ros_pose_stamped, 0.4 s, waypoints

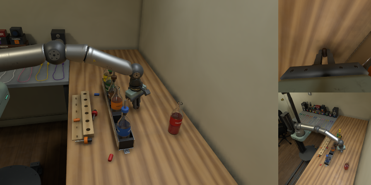R 791 -9 18, 12 7 -99, -87 -48 -14, 15. Base. Camera 516 -839 655, 27 80 -53, 96 -27 9
pose: {position: {x: 0.7906, y: -0.0086, z: 0.0180}, orientation: {x: -0.858, y: 0.509, z: -0.032, w: 0.060}}
gripper: {position: 0.0149}
base: {forward: 0.0000, left: 0.0000, turn_left: 0.000}

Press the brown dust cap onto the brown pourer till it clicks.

pose: {position: {x: 0.7947, y: -0.0090, z: 0.0576}, orientation: {x: -0.882, y: 0.466, z: -0.057, w: 0.041}}
gripper: {position: 0.0005}
base: {forward: 0.0000, left: 0.0002, turn_left: 0.000}
